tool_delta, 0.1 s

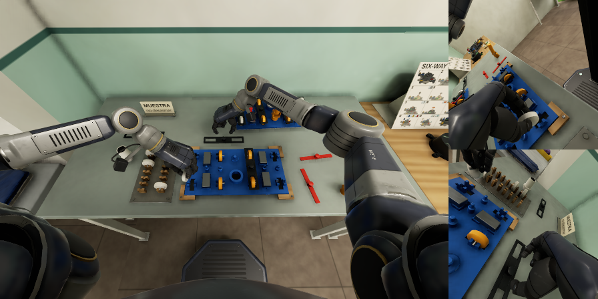R -2 545 472, 0 100 0, -100 0 -1, 28, tips 14 17 124, 15 76 126, 6 44 74, -10 40 66, -22 39 60. L -133 505 254, 3 100 -1, -97 3 24, 9, tips 15 -35 124, 20 -59 126, 4 -59 126, -13 -52 122, -28 -54 109. Base. Head 0 55. Camera 1443, 0 82 57, 100 0 0

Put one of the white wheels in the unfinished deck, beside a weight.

R500500500500500500499t500500500m500500499r500500499l500500500 L502486513501499478491t502480493i500513495m500508496r500500500l500501500 B500500500 E500500
